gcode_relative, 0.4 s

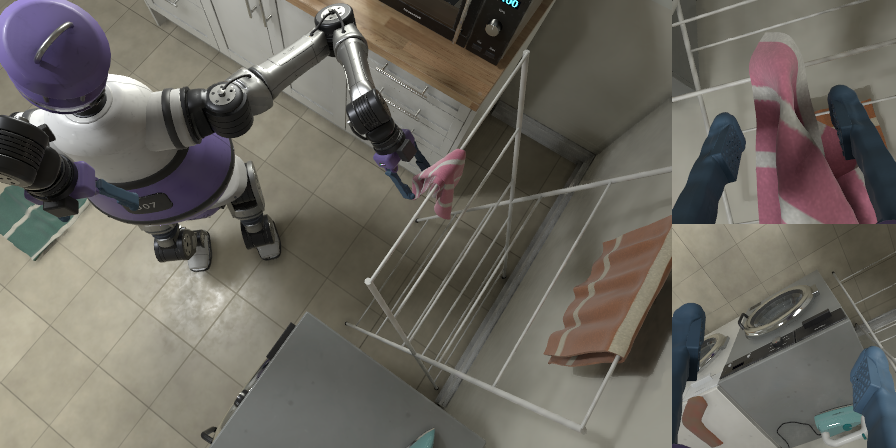R 303 57 1396, 0 0 -100, 0 100 0, 100. L 266 647 1170, 47 48 -74, -70 71 0, 60. Camera 609 413 2104, -28 4 -96, 17 99 -1

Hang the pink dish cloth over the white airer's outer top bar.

T2 G91 G1 X-28.9 Y-28.7 Z22.8 A0.0 B0.0 C0.0 S99.6
